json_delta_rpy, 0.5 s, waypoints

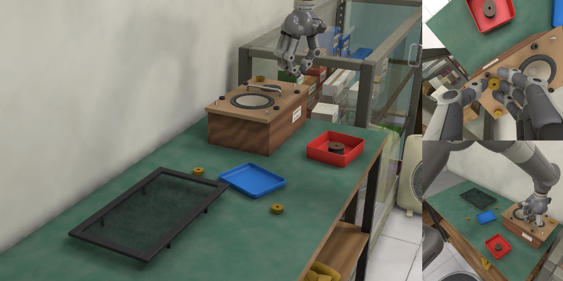R 513 -385 206, 4 4 -100, 77 63 6, 24, tips 0 -21 175, 30 17 177, 0 26 179, -30 15 177. Base. Camera 378 1218 683, 22 -88 -41, -97 -24 -1

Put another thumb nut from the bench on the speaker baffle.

{"arm": {"position": {"x": 10.2, "y": -74.0, "z": -10.8}, "rotation": {"roll": 0.2, "pitch": -0.6, "yaw": 30.5}, "grip": 0.06, "thumb": {"thumb_x": 0.0, "thumb_y": 6.0, "thumb_z": -2.1}, "index": {"index_x": 0.0, "index_y": 0.8, "index_z": 0.0}, "middle": {"middle_x": 0.0, "middle_y": -10.8, "middle_z": -3.0}, "ring": {"ring_x": 0.0, "ring_y": -0.2, "ring_z": 0.0}}}
